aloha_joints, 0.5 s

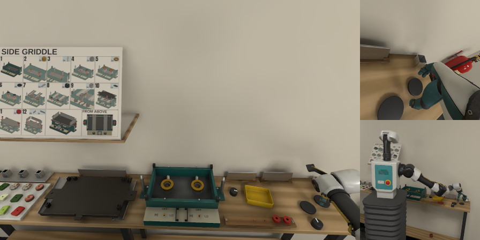R joints 11 57 61 32 -54 43, 385 -742 46, 0 1 -100, 53 -85 -1, 72, tips 15 3 124, 24 90 125, 7 91 125, -10 40 66, -21 39 60. Torso joints 391. Base. Head -13 28. Camera 87 -28 680, 85 -20 -49, -23 -97 0
[0.190, 0.993, 1.060, 0.554, -0.948, 0.753, 0.75, 0.015, 0.003, 0.124, 0.024, 0.090, 0.125, 0.007, 0.091, 0.125, -0.010, 0.040, 0.066, -0.021, 0.039, 0.060, 0.391, 0.000, 0.000, 0.000, -0.228, 0.491]

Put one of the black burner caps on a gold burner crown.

[0.255, 0.955, 0.964, 0.509, -0.920, 0.721, 0.75, 0.015, 0.003, 0.124, 0.024, 0.090, 0.125, 0.007, 0.090, 0.125, -0.010, 0.040, 0.066, -0.021, 0.039, 0.060, 0.391, 0.000, 0.000, 0.000, -0.228, 0.491]
